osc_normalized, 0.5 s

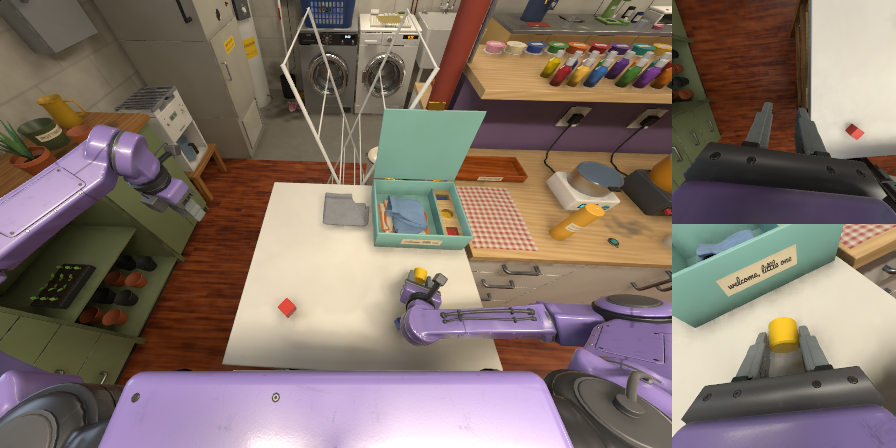R 382 -258 23, 75 -32 -57, -39 -92 0, 42. L 480 373 229, 13 -4 -99, -31 -95 -1, 33. Base. Head 0 55. Camera 122 0 687, 57 0 -82, 0 -100 0

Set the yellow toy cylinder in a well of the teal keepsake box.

[0.014, -0.005, 0.044, 0.013, 0.041, -0.001, 0.40, 0.000, 0.000, 0.000, 0.000, 0.000, 0.000, 0.30, 0.000, 0.000, 0.000, 0.000, 0.000]
